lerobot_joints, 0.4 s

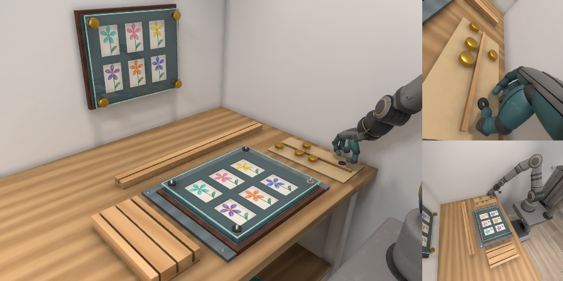R joints 94 28 47 123 -8 5 -25, 374 -287 21, 0 0 -100, 92 -39 0, 16, tips 14 19 90, 14 59 92, 5 36 62. Torso joints 532. Base. Camera 12 585 511, 64 -62 -45, -68 -73 2
{"j1.pos": 93.6, "j2.pos": 27.8, "j3.pos": 46.9, "j4.pos": 123.3, "j5.pos": -7.9, "j6.pos": 4.8, "j7.pos": -25.4, "grip.pos": 20, "thumb_x.pos": 13.8, "thumb_y.pos": 19.2, "thumb_z.pos": 90.2, "index_x.pos": 14.0, "index_y.pos": 59.5, "index_z.pos": 91.5, "middle_x.pos": 5.0, "middle_y.pos": 36.4, "middle_z.pos": 62.2, "t1.pos": 532.1, "forward.pos": 0.0, "left.pos": 0.0, "turn_left.pos": 0.0}

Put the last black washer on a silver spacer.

{"j1.pos": 89.8, "j2.pos": 30.3, "j3.pos": 42.8, "j4.pos": 123.0, "j5.pos": -8.8, "j6.pos": 2.0, "j7.pos": -25.4, "grip.pos": 20, "thumb_x.pos": 13.5, "thumb_y.pos": 18.8, "thumb_z.pos": 90.1, "index_x.pos": 13.9, "index_y.pos": 59.1, "index_z.pos": 91.1, "middle_x.pos": 5.0, "middle_y.pos": 36.4, "middle_z.pos": 62.0, "t1.pos": 532.1, "forward.pos": 0.0, "left.pos": -0.1, "turn_left.pos": 0.0}
